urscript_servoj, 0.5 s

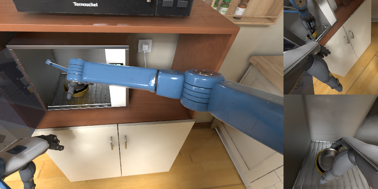R joints 68 -15 -87 56 26 -65 109, 816 379 871, 14 42 -90, 95 -32 0, 121, tips 20 -9 177, 33 136 178, 9 131 178, -14 61 79, -31 59 72. L joints -39 43 25 135 52 -61 -6, 424 439 815, 1 0 -100, -94 34 -1, 136, tips 21 16 175, 30 -149 177, 6 -149 178, -18 -150 173, -40 -147 146. Torso joints 399. Camera 166 146 1445, 70 -13 -71, -12 -99 6
servoj([1.1884, -0.2546, -1.5143, 0.9794, 0.4532, -1.1398, 1.9111]) # right
rq_move(29) # right
set_thumb([0.020, -0.009, 0.177]) # right
set_index([0.033, 0.136, 0.178]) # right
set_middle([0.009, 0.131, 0.178]) # right
set_ring([-0.014, 0.061, 0.079]) # right
set_little([-0.031, 0.059, 0.072]) # right
servoj([-0.6855, 0.7480, 0.4411, 2.3500, 0.9086, -1.0641, -0.0994]) # left
rq_move(0) # left
set_thumb([0.021, 0.016, 0.175]) # left
set_index([0.030, -0.149, 0.177]) # left
set_middle([0.006, -0.149, 0.178]) # left
set_ring([-0.018, -0.150, 0.173]) # left
set_little([-0.040, -0.147, 0.146]) # left
set_torso([0.399])

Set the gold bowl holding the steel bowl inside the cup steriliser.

servoj([1.1883, -0.1905, -1.5012, 1.0950, 0.4375, -1.1838, 1.9429]) # right
rq_move(0) # right
set_thumb([0.021, -0.016, 0.176]) # right
set_index([0.034, 0.149, 0.177]) # right
set_middle([0.009, 0.150, 0.178]) # right
set_ring([-0.014, 0.058, 0.087]) # right
set_little([-0.031, 0.057, 0.078]) # right
servoj([-0.6854, 0.7477, 0.4409, 2.3508, 0.9076, -1.0646, -0.0987]) # left
set_thumb([0.021, 0.015, 0.175]) # left
set_index([0.030, -0.148, 0.177]) # left
